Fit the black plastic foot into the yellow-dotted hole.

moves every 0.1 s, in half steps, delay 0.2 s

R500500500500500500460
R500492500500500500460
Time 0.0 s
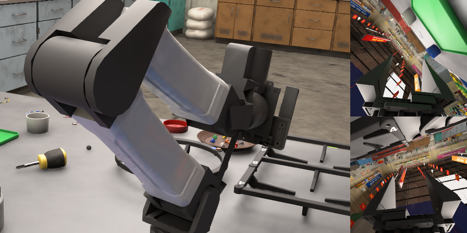C516 R536572482533518592406494535075 L389575532558518579428557540075

R498480502500500500460
R491464504497498503477
R479446510497496505500
R454438525489492512500
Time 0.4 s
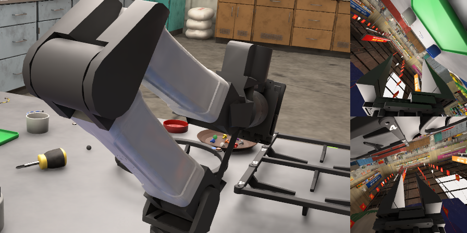C516 R536570483533519592406494535018 L389575532558518579428557540075

R421438542479488522500
R393448556470484526500
R377464565463480527500
R366486569458480523500
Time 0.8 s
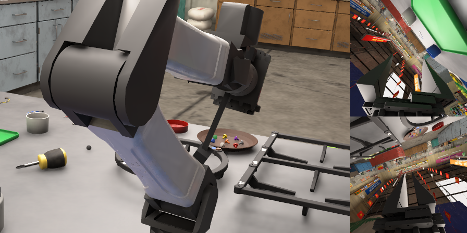C516 R525560489525531592405487530018 L389575532558518579428557540075

R360506567454480521500
R356520567454480514500
R357528565453480508500
R361536564455480500500
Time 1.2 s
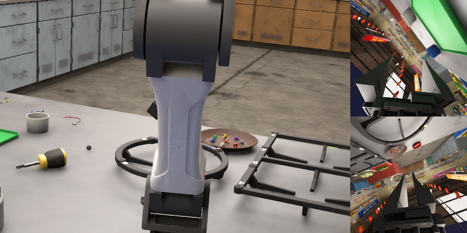C516 R502559501509555583404481522018 L389575532558518579428557540075

R366546560456480494500
R370558559457482491500
R376570561460482487500
R387576555467484484500
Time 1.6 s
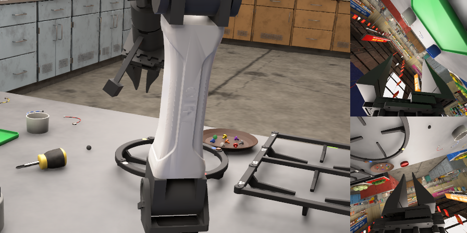C516 R479565512501574567402487515018 L389575532558518579428557540075

R404576544473486484500
R428572531480488487500
R448566523486492491500
R469554512491496494500
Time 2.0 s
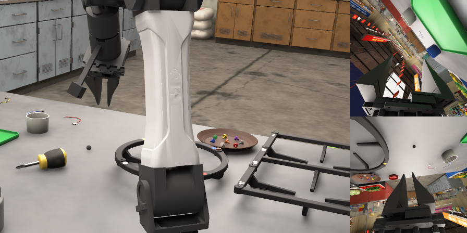C516 R462577521502584555400497508018 L389575532558518579428557540075

R485540505493498494500
R493522503
R495510503
hold
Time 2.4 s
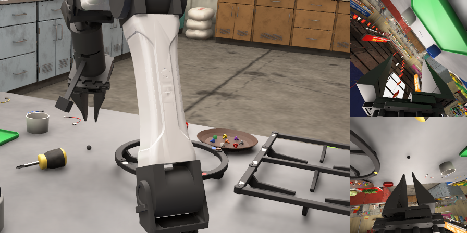C516 R458584522503586551400500506018 L389575532558518579428557540075

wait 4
R497510503502500500500
R497518503502498500500
R497530503502496500500
R497540503502494500500
R495546505502494500500
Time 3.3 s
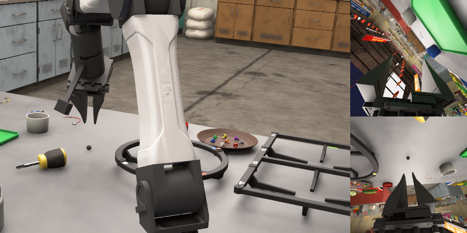C516 R458586523503586552400500505018 L389575532558518579428557540075

R497550505502494500500
R501548504
R502546502
R502538502500498500500
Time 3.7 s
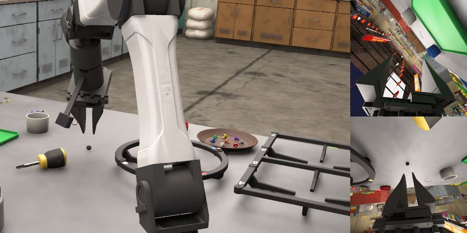C516 R458591524501585553400499503018 L389575532558518579428557540075

R502532500
R502526498
R503524497496500499500
R504522493
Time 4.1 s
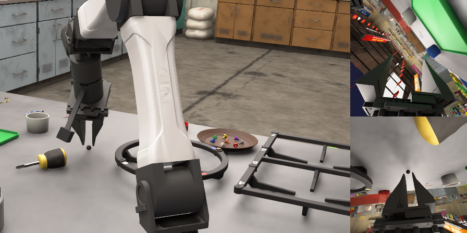C516 R458598524500584554400499501018 L389575532558518579428557540075

R504520491494500499500
hold
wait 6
R504516493496500499482
hold
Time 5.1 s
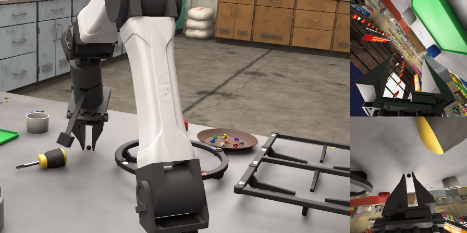C516 R458599524500585553400499501018 L389575532558518579428557540075

hold
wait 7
R503498497498500502500
R503476503497504503500
R509454504494512511500
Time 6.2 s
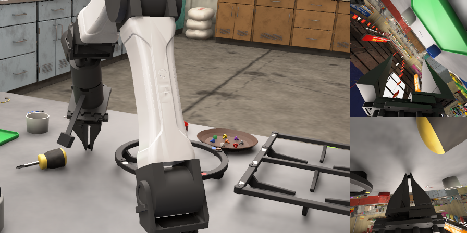C516 R458599524500585553400499502009 L389575532558518579428557540075

R517432508491522521500
R526426510487536532500
R535432510483546539500
R537446508480552543500
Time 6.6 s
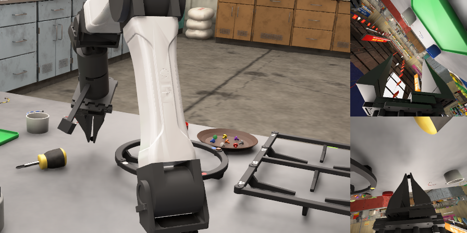C516 R461592524498588548401491513009 L389575532558518579428557540075

R538456506478554542500
R538466506478554542500
R537474508476554542500
R538486506474556541500
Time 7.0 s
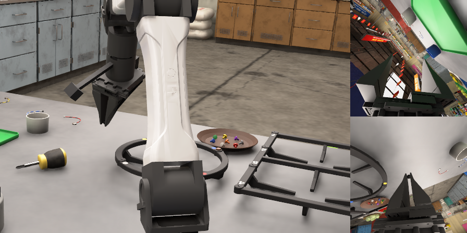C516 R467584525489592538415471544009 L389575532558518579428557540075

R540492505473556541500
R539498500471556539500
R538498502471556539500
R538500504473556539500
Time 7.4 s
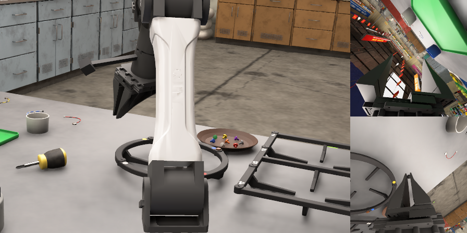C516 R474582526478593530442463572009 L389575532558518579428557540075

R539500507473556539500
R540504503471556539500
R539510500469554540500
R537514498469554538500
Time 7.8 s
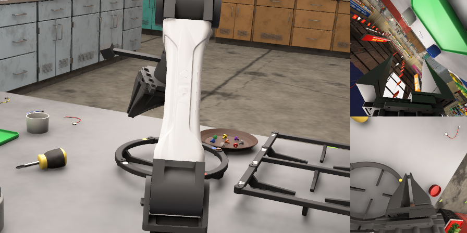C516 R480582527466590526478466591009 L389575532558518579428557540075

R535516498469552538500
R531518499472548535500
R527518500475542531500
R522516501478534524500
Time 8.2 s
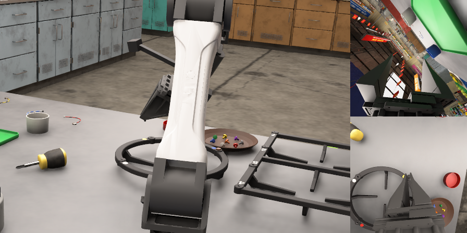C516 R486583527455586523509479597009 L389575532558518579428557540075

R518516502484526519500
R512516503489518514500
R506516501492512510500
hold
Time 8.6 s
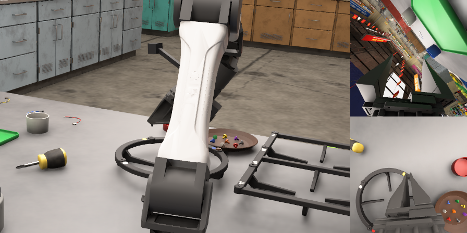C516 R489585528447582523531493595009 L389575532558518579428557540075

hold
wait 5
R499512496500502500500
R495518493
R495522493500502498500
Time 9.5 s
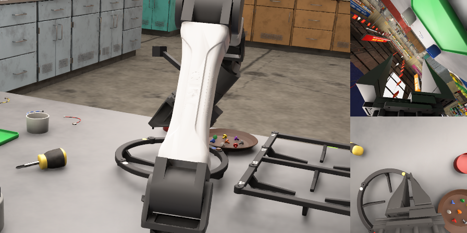C516 R489586528446581523533495594009 L389575532558518579428557540075

R495516495502500498500
R496512499
R496510499
R498510498501500496500
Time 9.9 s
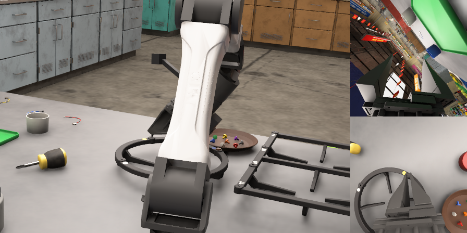C516 R488590527446581523533495594009 L389575532558518579428557540075

R501516494497500493500
R508542481487500487500
R517566469477502483500
R518570467477502483500
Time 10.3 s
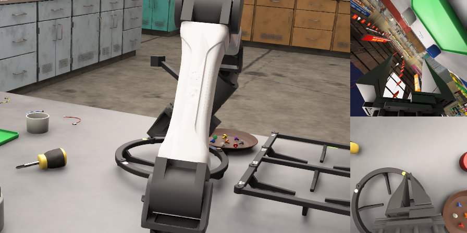C516 R488591527447582523533495594009 L389575532558518579428557540075

R516566467
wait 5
R510546475484502488510
R503528484491500494508
R500512490494500499500
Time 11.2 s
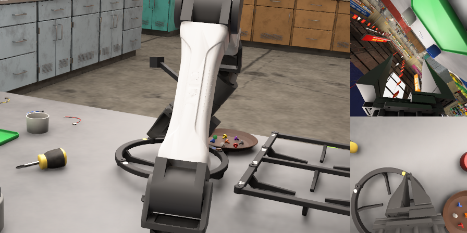C516 R489592527448582523533495594008 L389575532558518579428557540075

R497498495498500502500
R495488497500498502500
R496480499
R496476501502498500500
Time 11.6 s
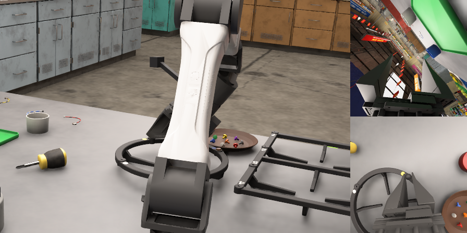C516 R489591527448582524533494594016 L389575532558518579428557540075

R497474505
R497478505
hold
hold
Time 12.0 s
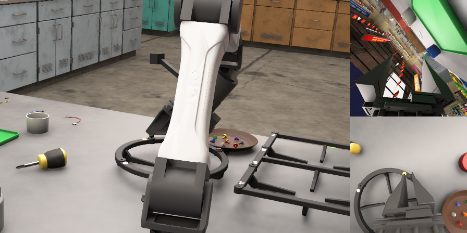C516 R488589527447582523533494594016 L389575532558518579428557540075

R498490502
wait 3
R498492500504500501484
R496494499
R495500497502498500500
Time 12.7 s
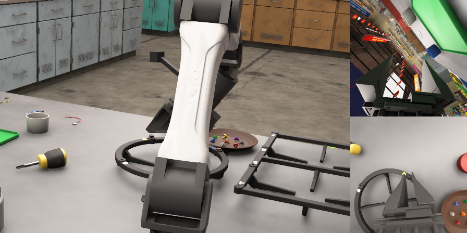C516 R489589527447582524533494594005 L389575532558518579428557540075

R498508498500500500500
R499510496498500500500
R501514494
R504522493495500497500
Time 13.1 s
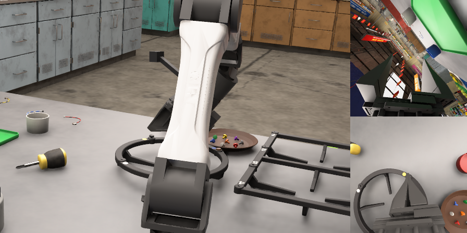C516 R488589527447582524533493594000 L389575532558518579428557540075

R507534487489500494500
R513552478484500490500
R519570467479502485500
R524588458471502481500
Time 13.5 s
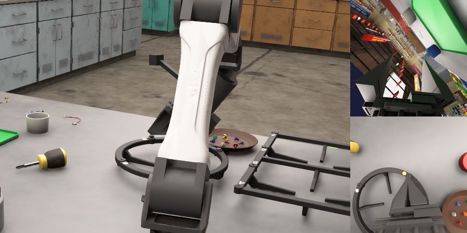C516 R489591526448582523533494594000 L389575532558518579428557540075

R526600448466502478500
R528600447
R527594451
R516564467480502489500
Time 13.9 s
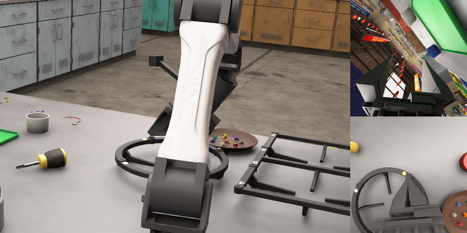C516 R489592526449583523533494594000 L389575532558518579428557540075

R505532485491502496500
R503528488492502498500
R505528487
R505530487
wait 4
R502520492495500497514
R498510498498500500500
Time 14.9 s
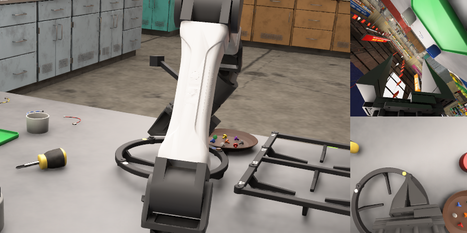C516 R489591526447582524533494594000 L389575532558518579428557540075

R500514498
R501516496
R503520495495500497500
R503518497
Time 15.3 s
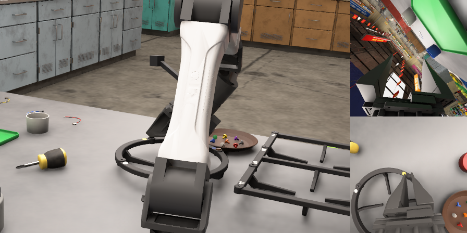C516 R488591527447581524533494594014 L389575532558518579428557540075

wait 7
R503516497497500497486
hold
hold
hold
hold
hold
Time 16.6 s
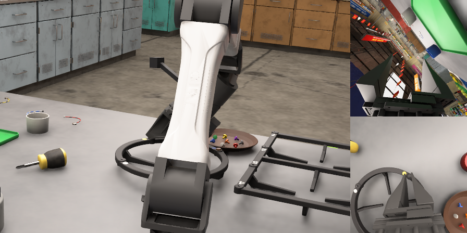C516 R488592526447582524533494594013 L389575532558518579428557540075

hold
hold
R500510500497500497500
R497496505502500500500
R496490509503500503500
R496490509
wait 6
R500506502498500498522
R503520495495500495500
R504522493
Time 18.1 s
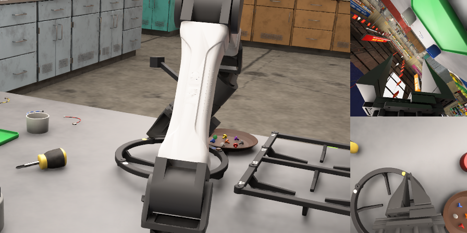C516 R488592526447581524533494594012 L389575532558518579428557540075

R499514494
R495496497498500502500
R496478499500500502500
R497456495502500502500
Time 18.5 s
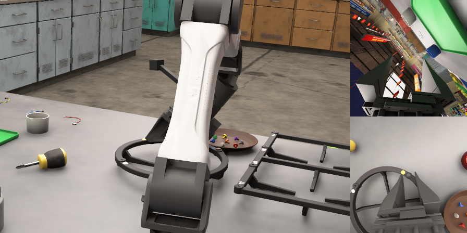C516 R489593526449583523533494594030 L389575532558518579428557540075

R500436490503500503500
R501422476
R504420462
R506430452504500501500
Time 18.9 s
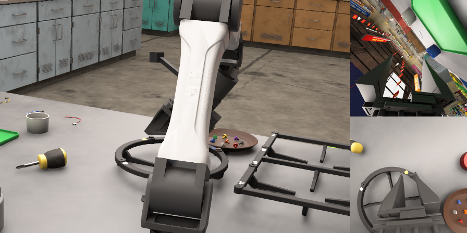C516 R489585524447582523533495594030 L389575532558518579428557540075

R508446446
R504466452
R504480464
R500488480
